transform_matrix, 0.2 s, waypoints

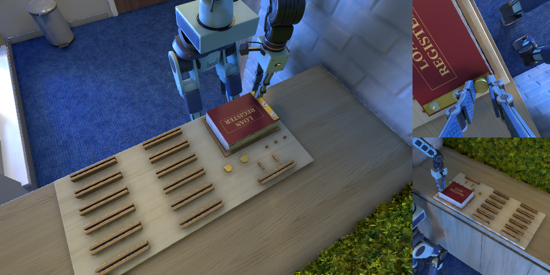R 361 -18 112, 0 0 -100, -97 23 0, 23. Base. Camera 716 -445 687, -41 26 -87, 49 87 3
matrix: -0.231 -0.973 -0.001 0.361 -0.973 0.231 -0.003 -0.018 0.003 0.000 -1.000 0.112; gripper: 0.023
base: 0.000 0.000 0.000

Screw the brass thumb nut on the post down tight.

matrix: -0.654 -0.757 -0.002 0.361 -0.757 0.654 -0.002 -0.018 0.003 0.000 -1.000 0.112; gripper: 0.000
